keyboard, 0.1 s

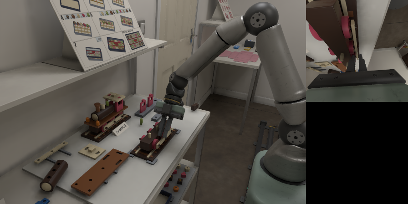R 59 516 806, -26 82 -51, 89 0 -45, 10. Base. Camera 591, 2 43 90, 100 -4 0

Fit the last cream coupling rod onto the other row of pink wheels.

> a7 r9 w4 i1 j1
